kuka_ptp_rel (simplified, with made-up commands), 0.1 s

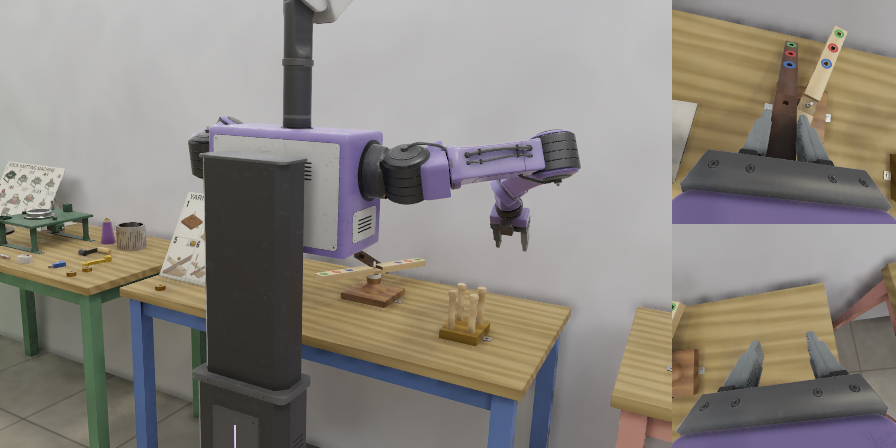R joints 115 64 48 102 57 49 36, 613 -351 226, 57 1 -82, 1 -100 0, 61. L joints 99 34 59 111 27 70 75, 547 104 170, 58 -1 -81, -3 -100 0, 36. Torso joints 833. Base. Camera -1079 -696 636, 86 46 -22, 47 -88 3

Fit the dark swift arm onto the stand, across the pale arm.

R: PTP_REL {A1 0.00, A2 0.05, A3 0.00, A4 0.00, A5 0.03, A6 -0.03, A7 -0.05}
L: PTP_REL {A1 -1.03, A2 -0.72, A3 -0.20, A4 -0.93, A5 -0.79, A6 -0.36, A7 0.70}
L: GRIP(24.8)
